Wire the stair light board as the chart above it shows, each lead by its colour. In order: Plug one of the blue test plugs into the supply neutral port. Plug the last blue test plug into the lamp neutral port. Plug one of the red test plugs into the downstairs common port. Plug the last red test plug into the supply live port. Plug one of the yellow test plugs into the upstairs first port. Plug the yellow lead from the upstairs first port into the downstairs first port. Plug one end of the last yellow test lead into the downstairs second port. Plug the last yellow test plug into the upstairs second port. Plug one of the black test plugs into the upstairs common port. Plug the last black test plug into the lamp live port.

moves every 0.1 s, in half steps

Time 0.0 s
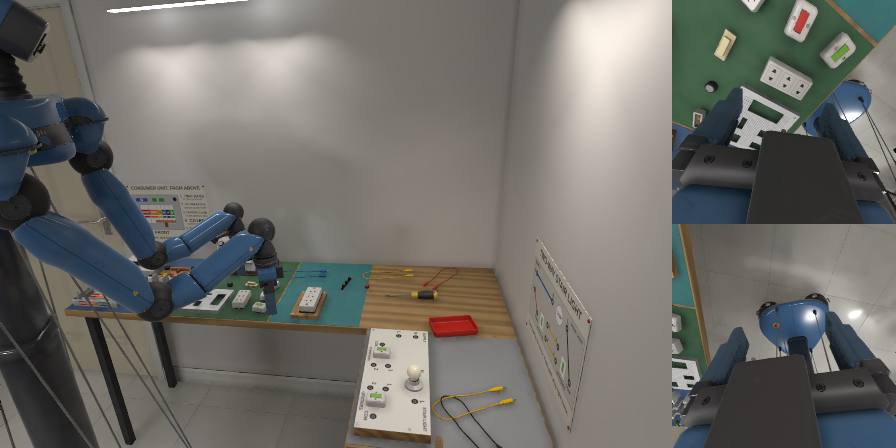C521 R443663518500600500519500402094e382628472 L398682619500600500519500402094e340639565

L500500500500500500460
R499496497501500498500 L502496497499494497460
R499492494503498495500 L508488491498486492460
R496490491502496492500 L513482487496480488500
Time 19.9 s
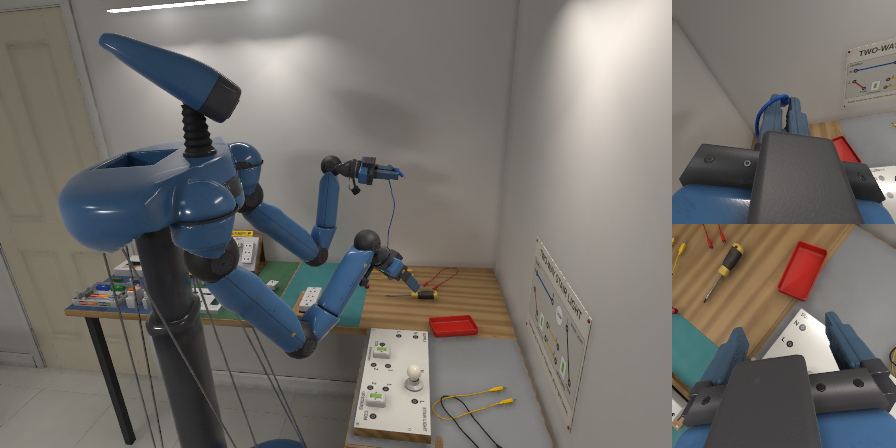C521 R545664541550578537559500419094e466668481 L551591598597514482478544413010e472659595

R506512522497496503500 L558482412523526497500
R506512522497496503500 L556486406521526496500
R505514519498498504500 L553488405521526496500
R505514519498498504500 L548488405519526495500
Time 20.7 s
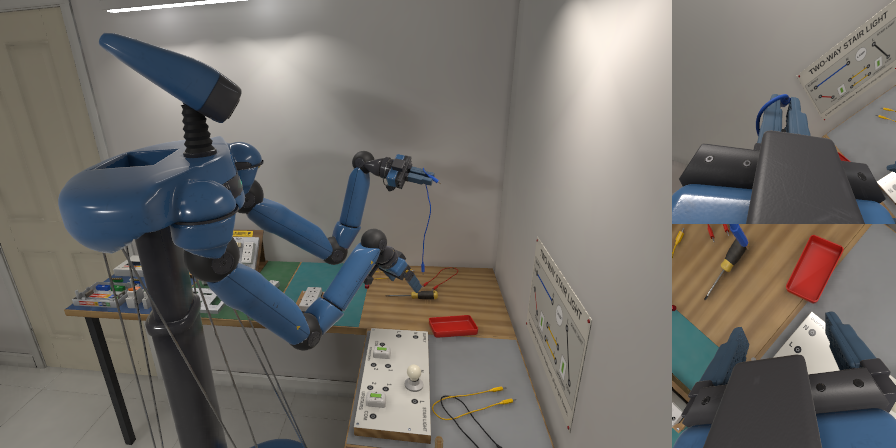C521 R547669549545582536562500421094e469665485 L570587562587518454455566440010e489651580

R500502504 L508498475505506498500
L501500492
hold
hold
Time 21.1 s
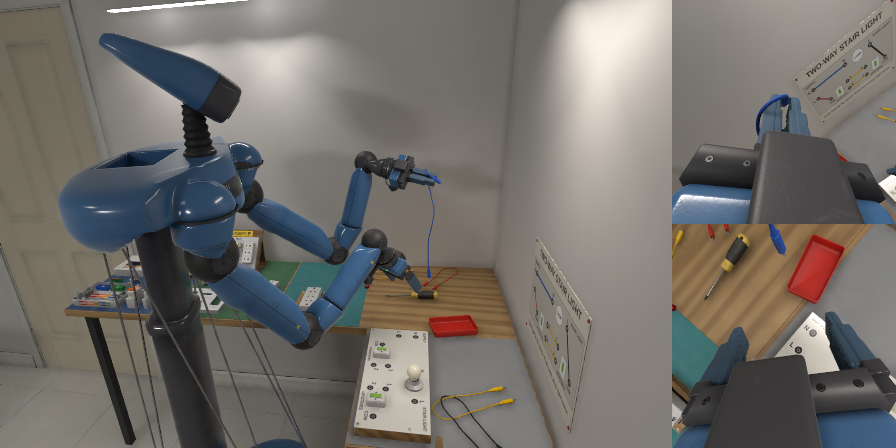C521 R547669549545582536562500422094e469664486 L571587559586518453454567442010e490650579

L499498502
hold
hold
L499498502
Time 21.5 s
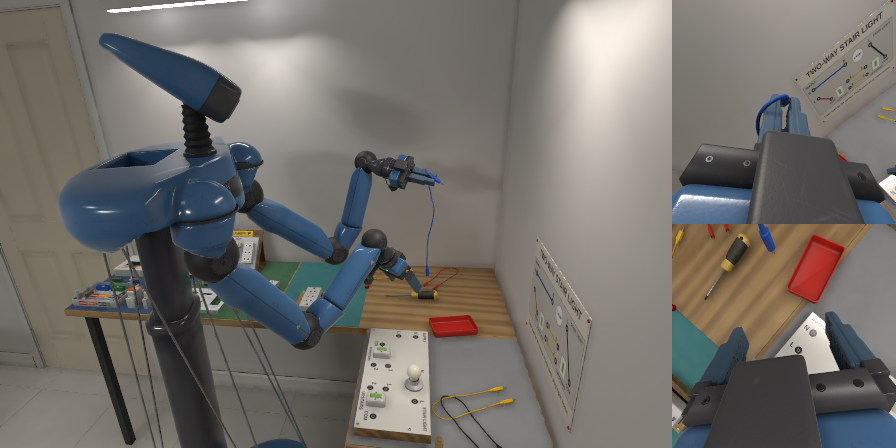C521 R548669549545582536562500422094e469664486 L571587560586518453454567442010e491650579

hold
hold
hold
hold
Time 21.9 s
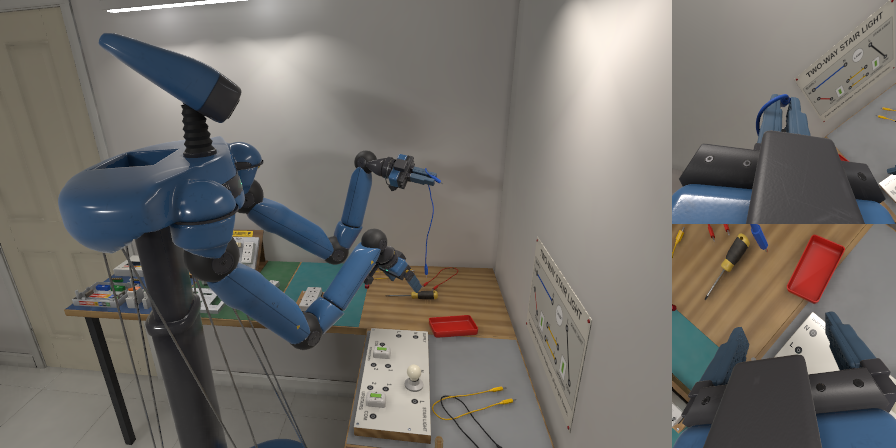C521 R547669549545582536562500422094e469664486 L571587560586518453454567442010e491650579

hold
hold
hold
hold
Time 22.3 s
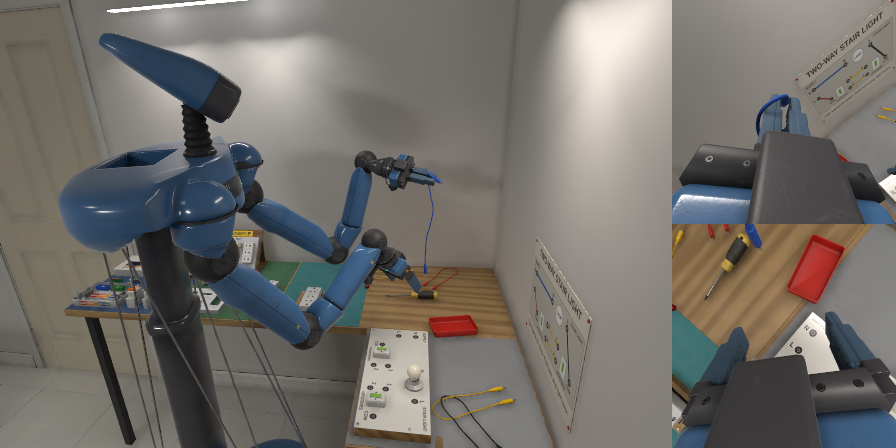C521 R548669549545582536562500422094e469664486 L571587560586518453454567442010e491650579

hold
hold
hold
hold
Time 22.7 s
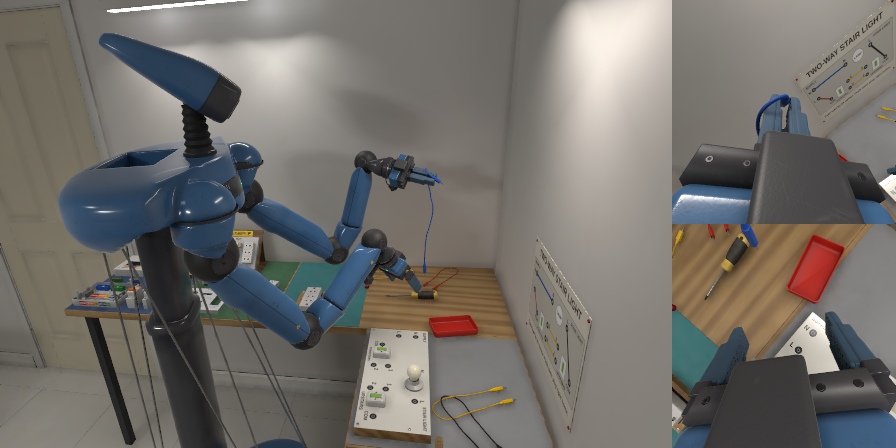C521 R548669549545582536562500422094e469664486 L571587560586518453454567442010e491650579

R508500518499500502460
R516500539499500502460
R527498550500500500460
R534498553
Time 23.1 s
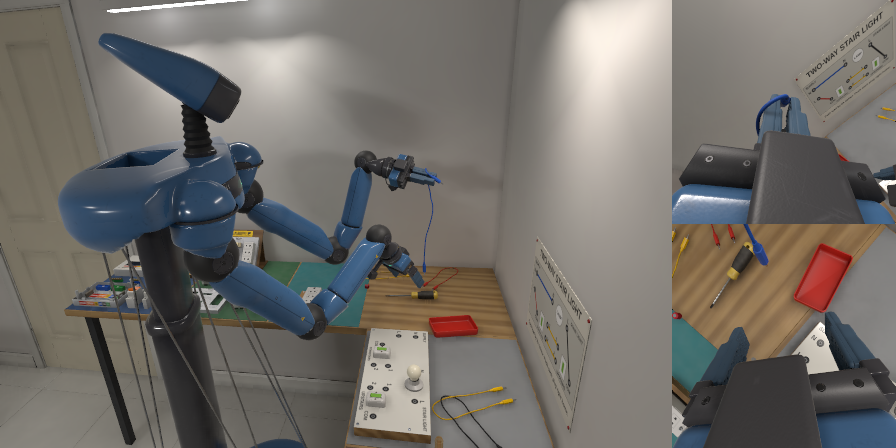C521 R552669558545582535562500422086e472660490 L571587560586518453455567442010e491650579

R540496556500500500500
R542496554500500500464
R541498552
R541498547
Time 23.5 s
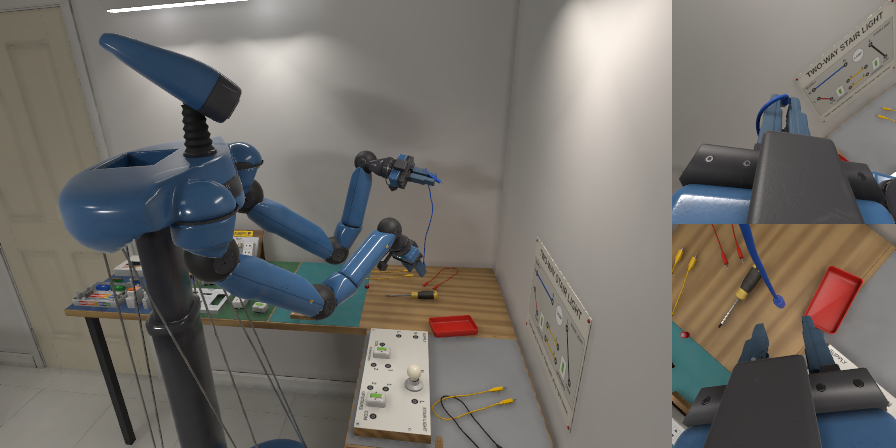C521 R561669570544583535562500422042e479650498 L571587560586518453455567442010e491650579

R538496540500500500500
R532496528
R517498516
hold
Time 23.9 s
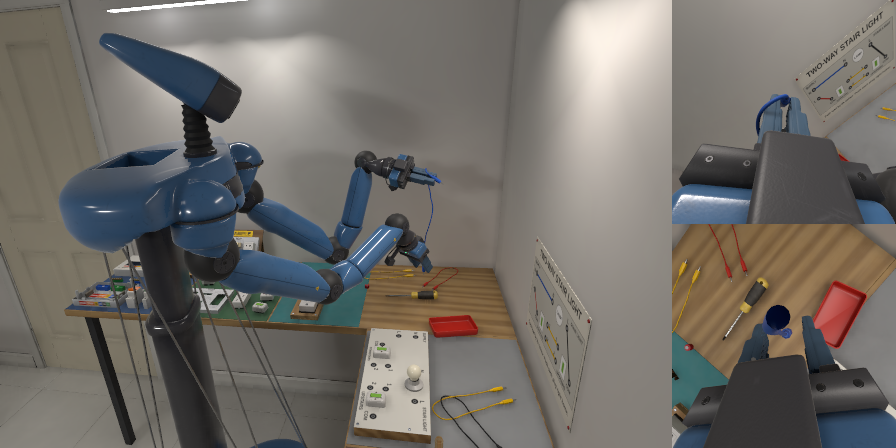C521 R567669575544583535562500421042e484641503 L571587560586518453454567442010e491650579

hold
hold
L498498499
hold
R499500497500500500460
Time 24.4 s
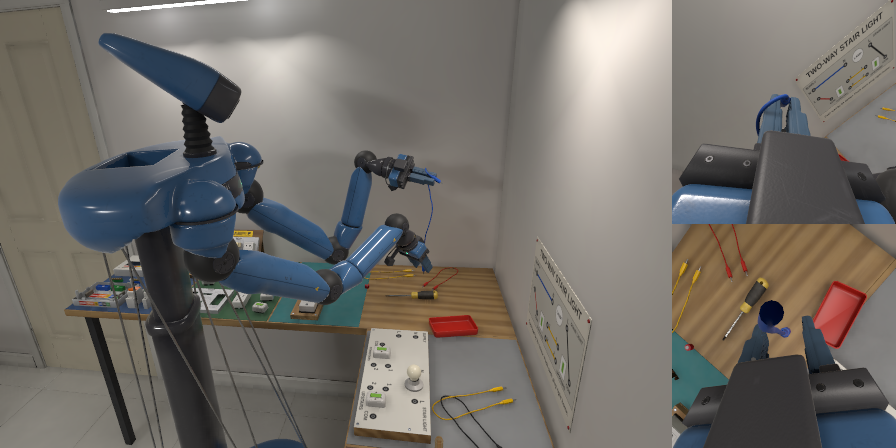C521 R567669575544583535562500421042e484642503 L571586560586518453454567442010e491650579

R497498497500500500460
R497498497500500500460
hold
R498498499500500500473
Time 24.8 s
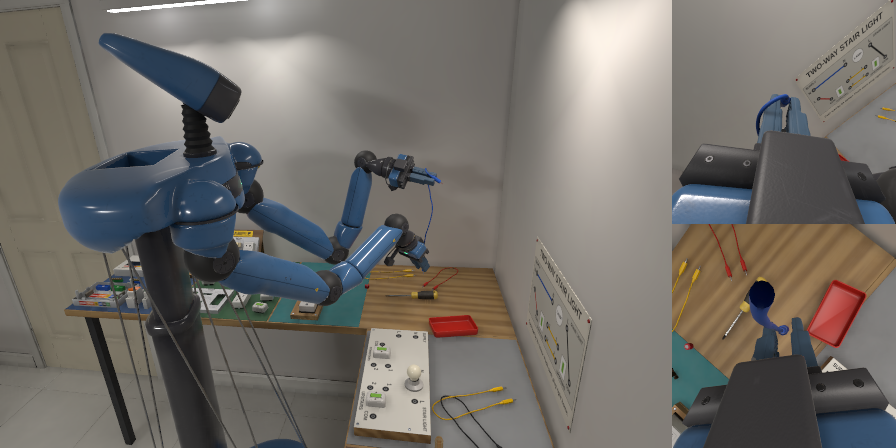C521 R566669575544583535562500422013e484642502 L571586560586518453454567442010e491650579

hold
hold
hold
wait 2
R495506481502502501500 L496528494496498509500
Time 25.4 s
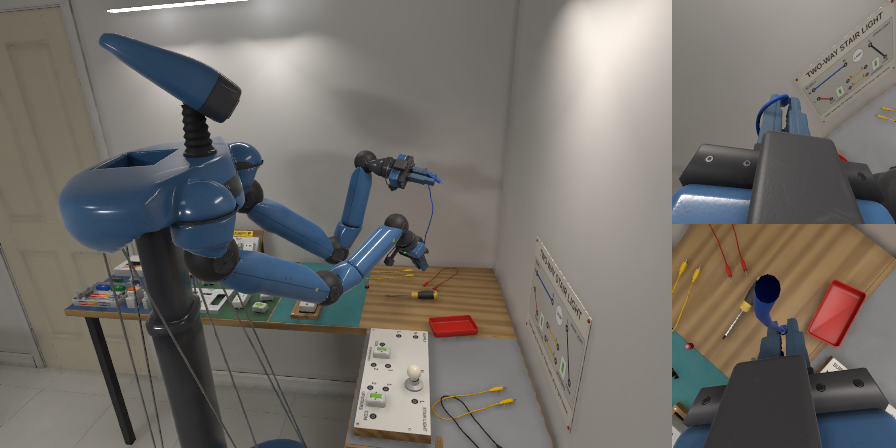C521 R566668575544583535562500421010e484642502 L571586560586518453454567442010e491650579

R489512459502506501500 L491558490493494517500
R482518438503508499500 L487580484493492523500
R477518425503510499500 L484594480491490527500
R475520420503512499500 L481602477490488528500
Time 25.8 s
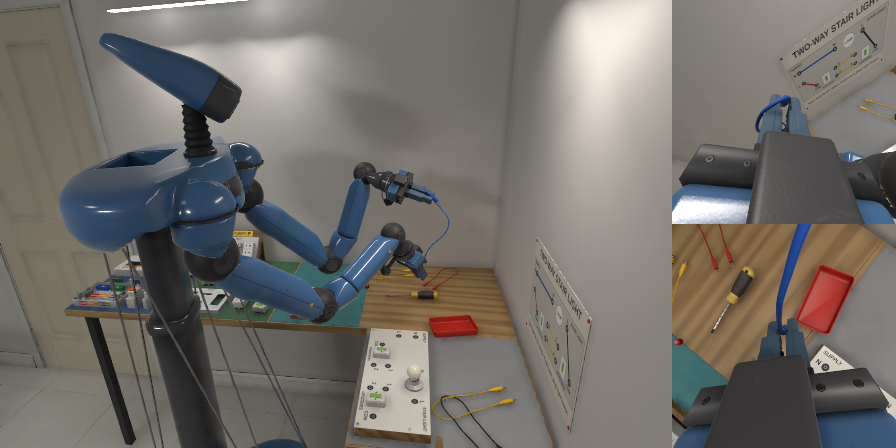C521 R563672562546582534557501418010e479653494 L569603557585529457448555435010e484658574

R475518420501512498500 L481604477490488528500
R475518420501512498500 L481604479493488527500
R475518420501512498500 L481606479494488526500
R476516423500510500500 L481604477492488525500
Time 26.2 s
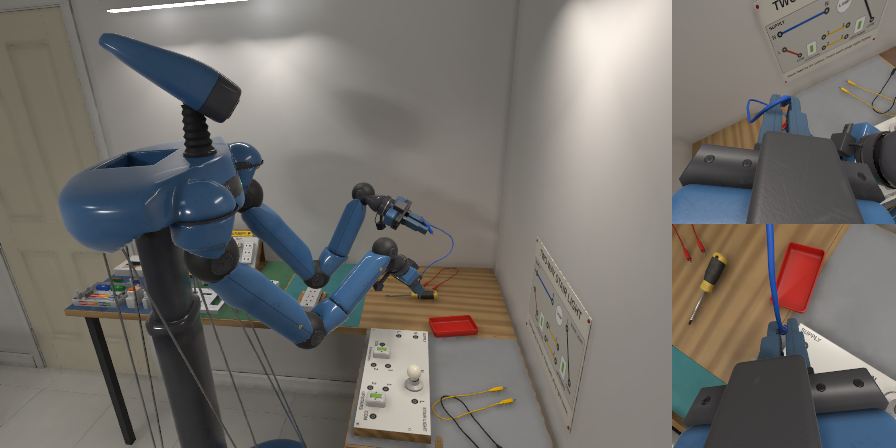C521 R557676544551581531550502413010e470665483 L564627552582544462445539426010e472667567

R475516425500510500500 L482602475494488526500
R474516426500512500500 L480604474494488526500
R477516425497512501500 L480604476494488526500
R476514427497512501500 L480604476494488526500
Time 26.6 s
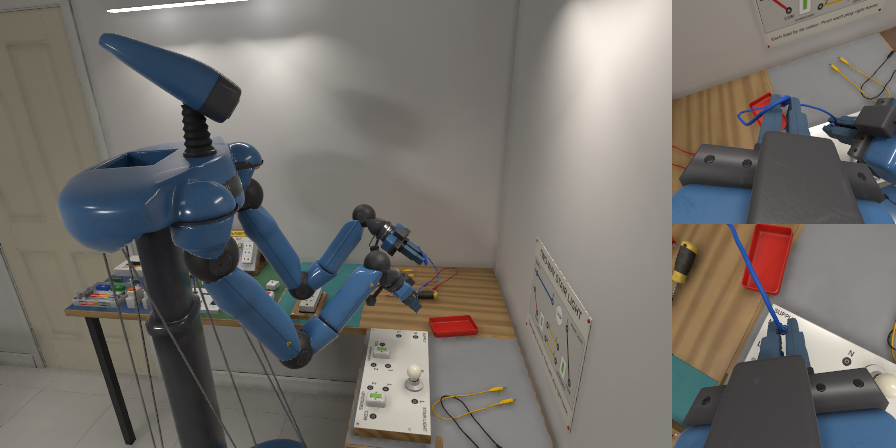C521 R552679527553581526542502409010e462672474 L560650547575557467446524420010e460674562

R476514427499512502500 L478604476494488526500
R477516425499512502500 L478604476494486526500
R477516425497512501500 L478602476493486527500
R477514430497512501500 L480602476493488527500
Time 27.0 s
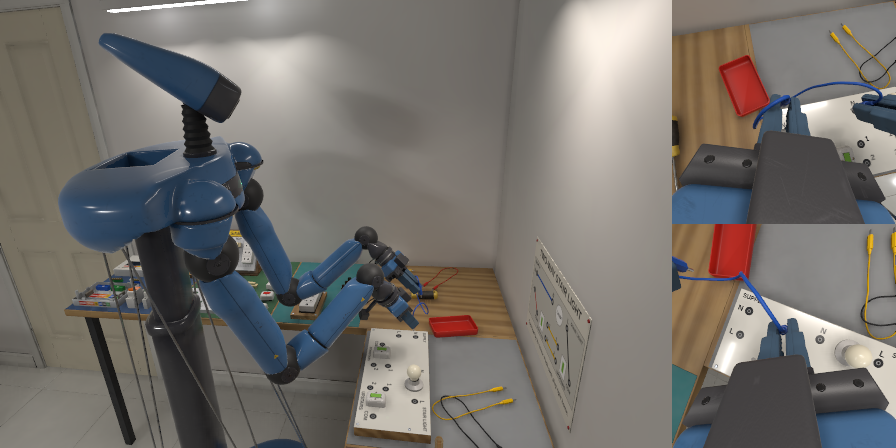C521 R546683511554582521534501406010e454676466 L556674541565570471451509413010e451677559

R480512440497512501500 L482600482494488524500
R487508458498510499500 L486588488495492517500
R492504477498506499500 L490576492498496510500
R496502490 L495562496498498504500
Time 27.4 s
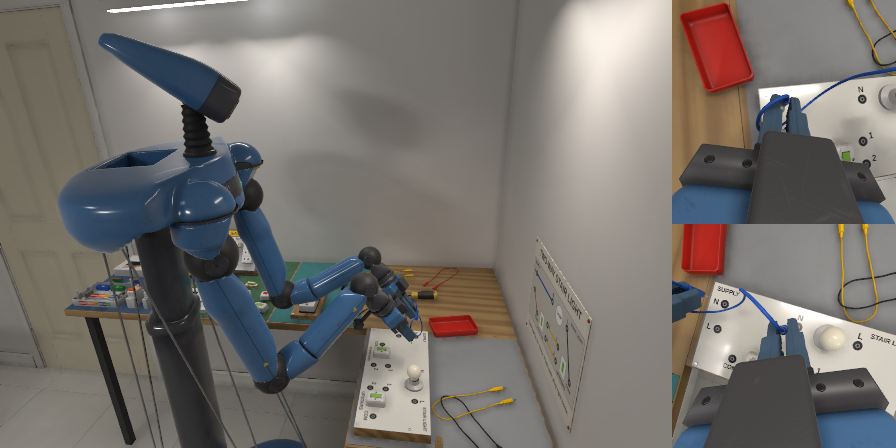C521 R543685501556582516527500404010e449678462 L553694538557577472456500410010e445679559

L498546499
L499524502
hold
hold
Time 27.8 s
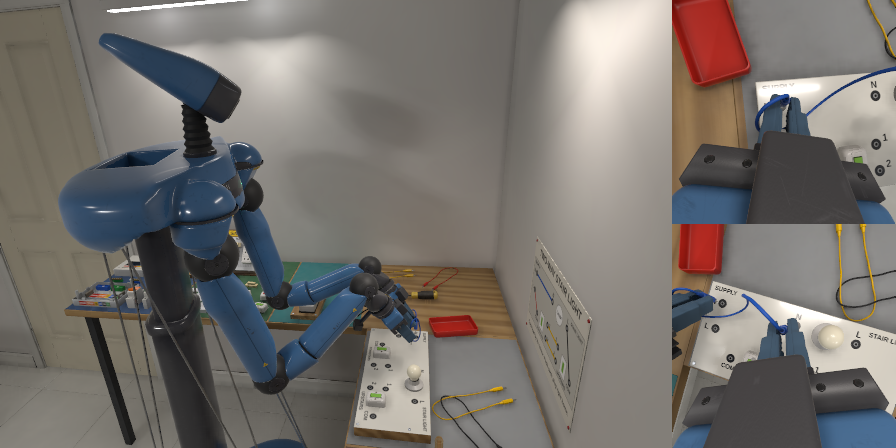C521 R543685501555582515527500404010e449678462 L552701538557577472456499410010e443679559

hold
hold
L500508500502500501500
L500516500503500499500
L500518500
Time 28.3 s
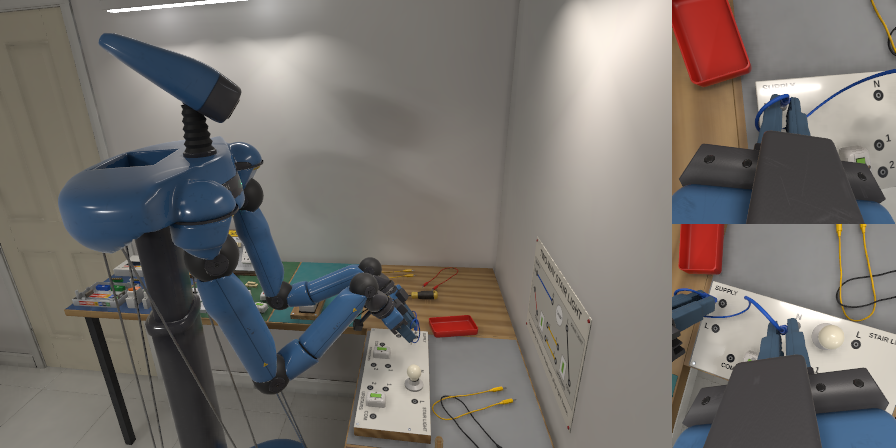C521 R543685501555582515527500404010e449678462 L552702538557577473456500410010e442679559

L500518500
L500518500
L498516499
L500510500
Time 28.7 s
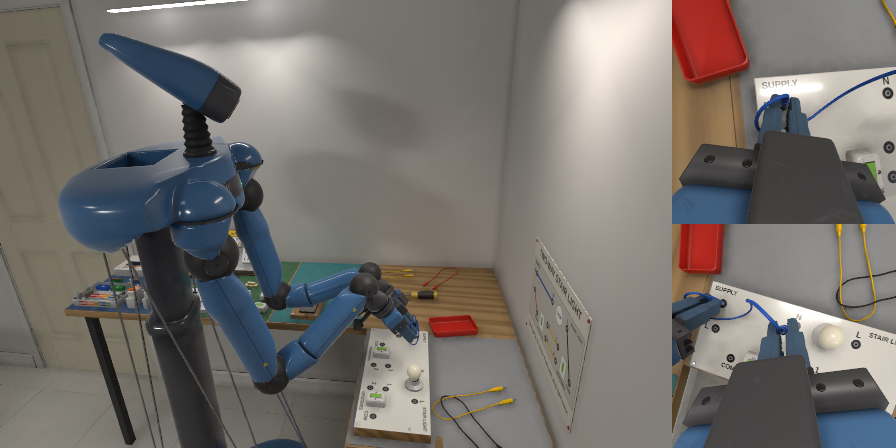C521 R543685501555582515527500404010e449678462 L552706538557577473456501410010e441680559

L500504500
hold
hold
L498510499501500503500
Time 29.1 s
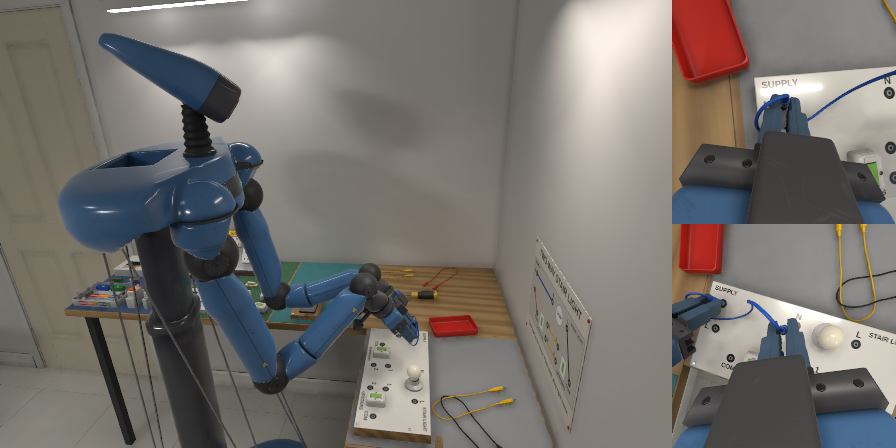C521 R543685501555582515527500404010e449678462 L552707538557577473456501410010e441680559

L496520500502500505500
L494526500501500507500
L492530499501500507500
L492526499
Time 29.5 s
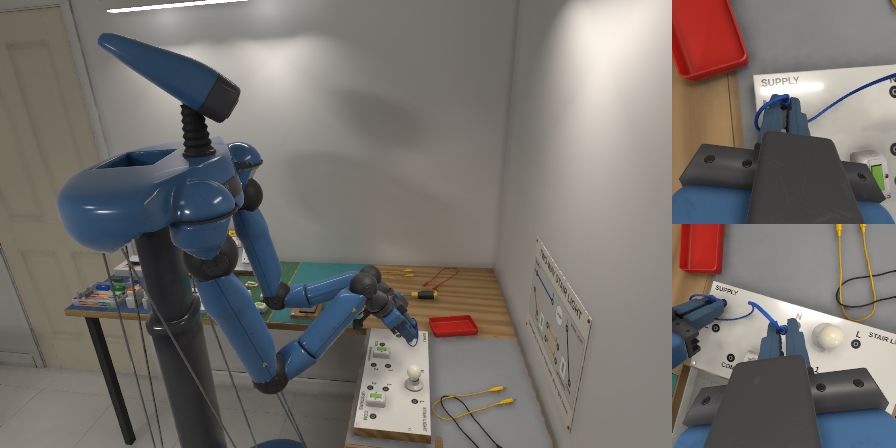C521 R543685501556582515527500404010e449678462 L552709538558577473457501410010e441680559

hold
hold
L497510501502502505500
L500498500499500502500
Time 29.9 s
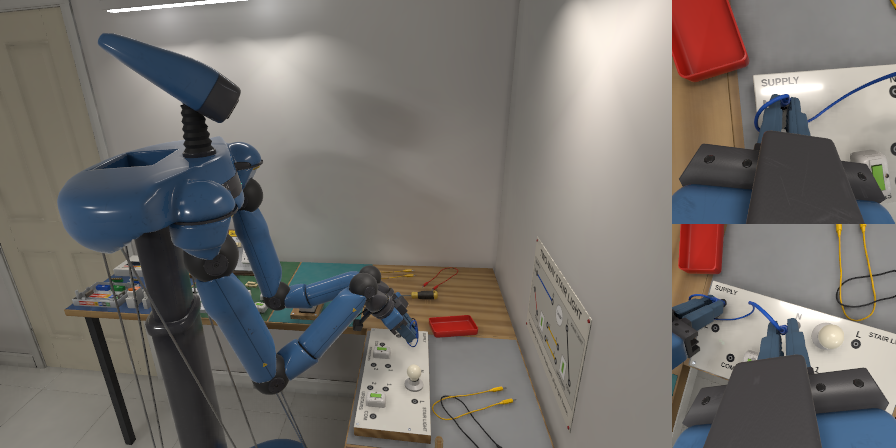C521 R543685500555582515527500404010e449678462 L552709538557577473457501410010e440680559

L500496500
L500496500500500500500
hold
R498498499
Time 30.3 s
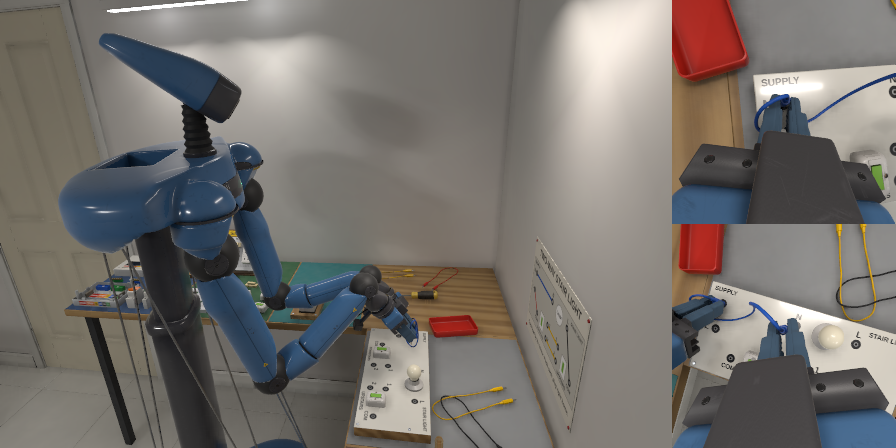C521 R543685501555582515527500404010e449678462 L552709538557578473457501410010e441680559

hold
hold
L500496500501500498510
L500496500501500498509
hold
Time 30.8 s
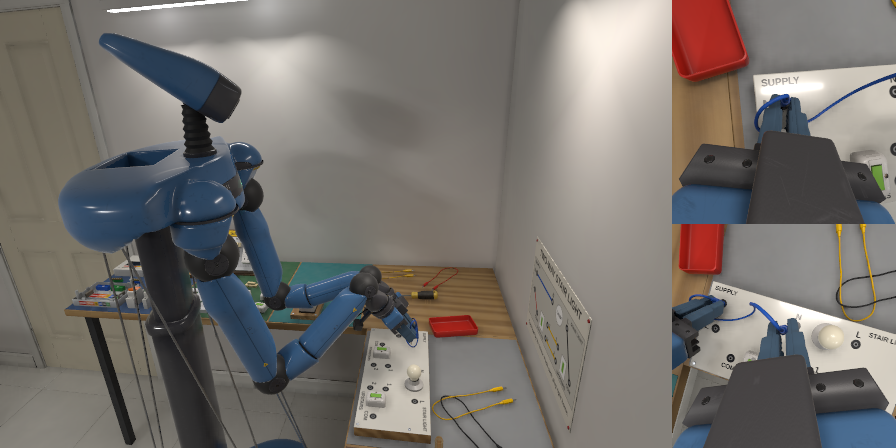C521 R543685501555582515527500404010e449678462 L552709538557578473457501410014e441680559

hold
L497496501
L492478503499500502500
L484454506
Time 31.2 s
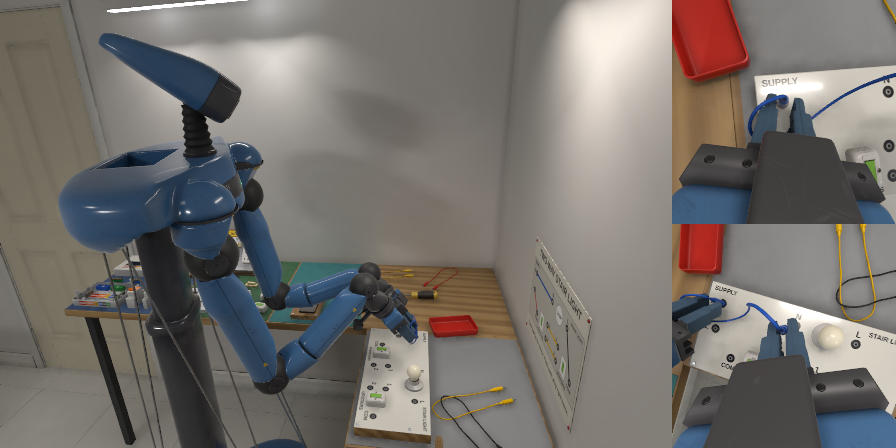C521 R543685501555582515527500404010e449678462 L551705538557578473457501410019e441680559

R500496500 L479432509
R500488500503502497500 L480418507499504497500
R501472498506506492500 L496422494496516494500
R502462494506508490500 L513438479495526491500
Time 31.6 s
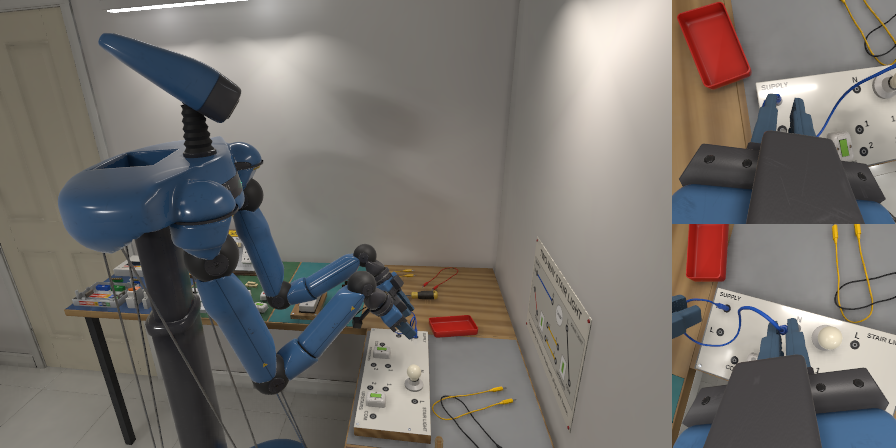C521 R543681500559579516524502403010e449678462 L549688538557575467450500414019e443679559

R504470495506510492500 L528468470492530492500
R507484494502510494500 L536498465491532496500
R507498494502510496500 L538514462490532502500
R507508494503510499500 L537524463490532504500
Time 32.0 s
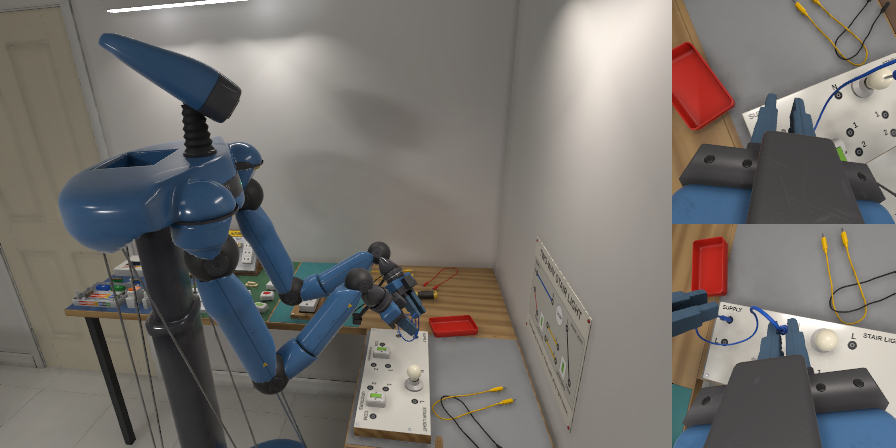C521 R544678499563576513517503401010e448678462 L557688530547572449430495429019e453677560

R504520495501510503500 L536534465488530508500
R504530495498510506500 L535544469486526514500
R504542495496508509500 L531552472486522518500
R505550498496508509500 L524554478488518519500
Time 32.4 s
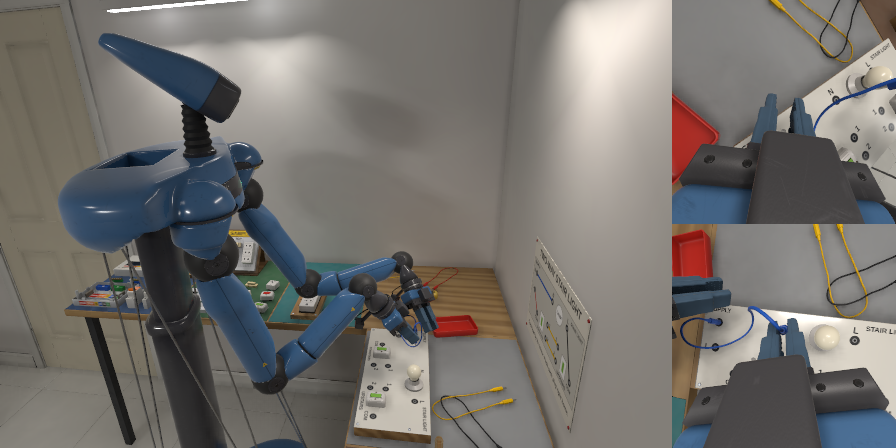C521 R546686498560580508510502400010e448678462 L564699523528570434419480445019e467671560

R503558497496506509500 L516542483489514517500
R501562498495502507500 L506528490493508512500
R498556499 L500514496497504507500
R496542498500500500500
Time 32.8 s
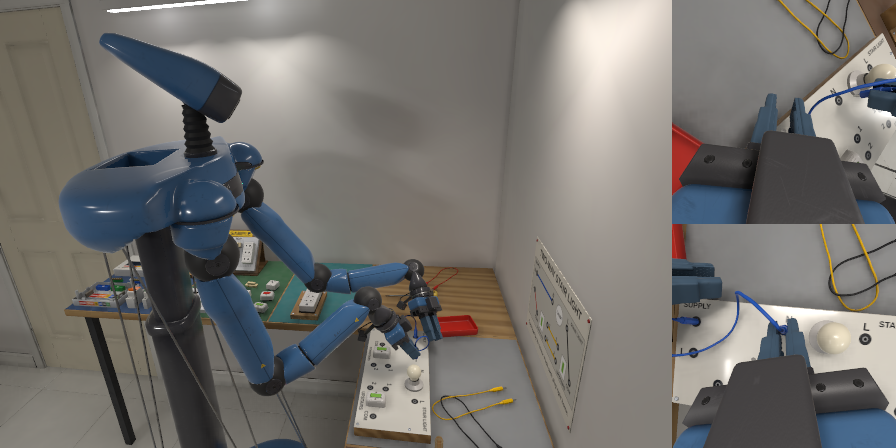C521 R546699498557582504508500400010e447679461 L566704521518568429418471451019e475666561

R496522498
R500506500
hold
hold
